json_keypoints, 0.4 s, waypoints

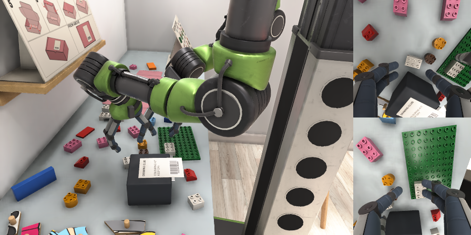R 269 -62 820, 0 0 -100, -96 -29 0, 39, tips 0 -29 146, 12 28 147, -12 28 146. L 346 42 836, 1 0 -100, -73 -68 0, 55, tips 0 37 145, 12 -36 147, -12 -36 147. Base. Camera 103 621 1281, 15 -85 -50, -98 -20 3
{"right": {"points": [268.7, -61.2, 939.7, 297.2, -53.2, 819.7, 240.4, -70.1, 819.7], "thumb": [0.0, -28.6, 145.5], "index": [11.5, 27.8, 146.5], "middle": [-11.5, 27.6, 146.3]}, "left": {"points": [345.6, 42.3, 956.0, 318.7, 16.5, 835.9, 374.0, 67.6, 836.1], "thumb": [0.0, 36.7, 145.3], "index": [11.5, -35.7, 146.6], "middle": [-11.5, -35.7, 146.6]}, "base": [0.0, 0.0, 0.000]}

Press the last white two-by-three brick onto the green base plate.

{"right": {"points": [269.0, -61.3, 939.7, 297.8, -53.3, 819.7, 240.8, -70.3, 819.6], "thumb": [0.0, -28.8, 145.6], "index": [11.5, 28.4, 146.5], "middle": [-11.5, 26.8, 146.2]}, "left": {"points": [342.1, 41.4, 949.8, 309.9, 20.4, 830.0, 373.4, 61.3, 829.6], "thumb": [0.0, 37.0, 145.3], "index": [11.5, -36.0, 146.5], "middle": [-11.5, -35.9, 146.5]}, "base": [0.1, 0.0, 0.000]}
